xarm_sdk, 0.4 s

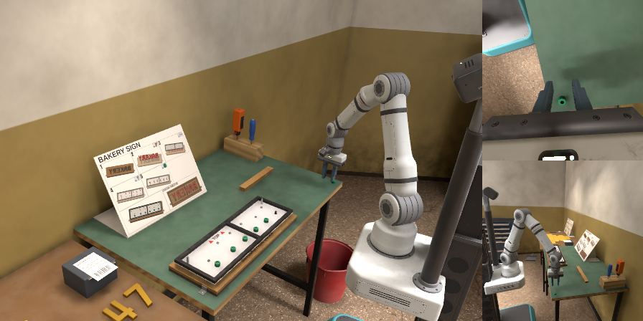R 379 -301 870, 1 1 -100, 98 -19 1, 30. Base. Camera 41 1369 1762, 37 -81 -45, -90 -44 6
arm.set_servo_cartesian([379.4, -301.3, 870.3, 179.6, -0.8, 79.3])
arm.set_gripper_position(235)
base.move(0.0, 0.0, 0.0)

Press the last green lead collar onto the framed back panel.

arm.set_servo_cartesian([366.2, -353.4, 864.5, 179.8, -0.1, 78.8])
